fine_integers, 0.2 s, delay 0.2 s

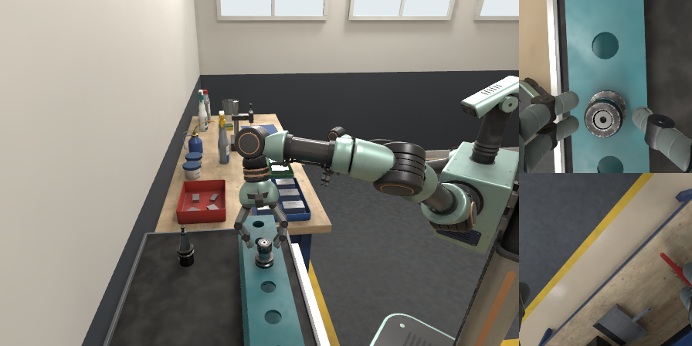R 656 -237 842, 0 0 -100, 0 100 0, 126, tips 0 -75 146, 12 74 147, -12 74 147. L 389 662 1119, -25 15 -96, 77 64 -10, 45, tips 0 32 145, 12 -31 147, -12 -31 147. Camera 14 1132 1594, 57 -69 -44, -77 -64 0
65638,-23730,84212,-5,-31397,36,12610,0,-7487,14559,1151,7362,14675,-1152,7362,14675,38904,66198,111902,-12259,-25639,-404,4531,0,3173,14536,1151,-3070,14682,-1151,-3066,14654

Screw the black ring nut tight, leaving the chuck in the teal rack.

65650,-23712,84213,-5,-31405,15,12610,0,-7487,14560,1151,7360,14675,-1152,7360,14675,39166,66138,111700,-7389,-22663,-2195,4566,0,3158,14537,1151,-3140,14681,-1152,-3086,14651
